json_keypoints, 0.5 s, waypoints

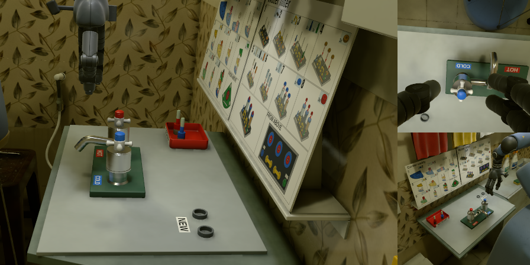R 483 -105 258, 0 0 -100, -30 95 0, 59, tips 0 -42 176, 15 40 178, -15 41 178. Camera 816 -1072 510, -9 94 -33, 99 13 10
{"arm": {"points": [482.6, -105.1, 378.3, 495.0, -143.1, 258.4, 471.3, -67.4, 258.2], "thumb": [0.0, -41.5, 176.4], "index": [15.2, 40.0, 178.0], "middle": [-15.2, 40.5, 178.2]}}

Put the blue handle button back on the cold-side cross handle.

{"arm": {"points": [480.3, -105.4, 380.7, 491.5, -144.0, 260.9, 468.8, -67.9, 260.5], "thumb": [0.0, -41.6, 176.4], "index": [15.2, 40.1, 177.9], "middle": [-15.2, 40.7, 178.1]}}
